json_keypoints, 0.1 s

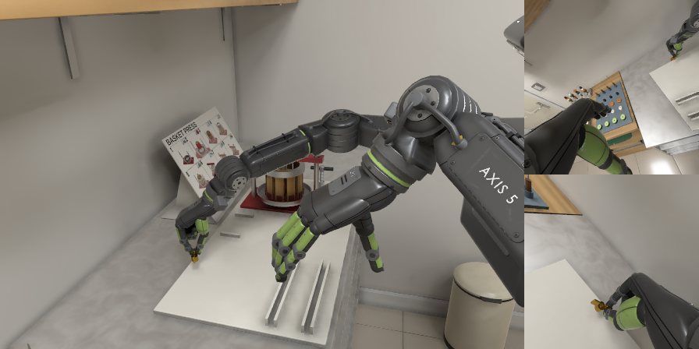R 706 -147 70, 0 0 -100, 100 8 0, 0, tips 15 40 124, 17 54 125, 6 44 68, -9 40 60, -21 40 54. L 405 249 317, 0 -1 -100, -100 -1 0, 96, tips 15 12 123, 21 -106 124, 4 -106 125, -13 -107 122, -28 -104 102. Base. Camera 436 693 626, 10 -92 -39, -99 -10 -4
{"right": {"points": [706.2, -146.9, 189.9, 696.2, -147.9, 69.9, 716.1, -146.3, 69.9], "thumb": [15.3, 40.4, 124.0], "index": [16.9, 54.2, 125.2], "middle": [6.3, 43.5, 67.7], "ring": [-9.5, 39.8, 60.1], "little": [-21.2, 40.0, 54.1]}, "left": {"points": [405.5, 250.2, 437.3, 346.9, 248.5, 317.6, 462.9, 249.5, 317.1], "thumb": [15.1, 12.0, 123.1], "index": [21.1, -105.6, 124.2], "middle": [4.0, -106.2, 125.3], "ring": [-12.5, -106.9, 121.5], "little": [-28.1, -104.4, 102.2]}, "base": [0.0, 0.0, 0.000]}

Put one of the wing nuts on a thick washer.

{"right": {"points": [697.1, -180.0, 212.8, 686.8, -180.4, 92.8, 707.0, -180.2, 92.8], "thumb": [16.4, 52.5, 119.6], "index": [18.7, 41.9, 120.3], "middle": [6.3, 43.5, 65.6], "ring": [-9.5, 39.8, 57.9], "little": [-21.0, 40.4, 52.3]}, "left": {"points": [405.1, 249.0, 437.7, 346.6, 247.7, 317.9, 462.6, 248.7, 317.4]}}
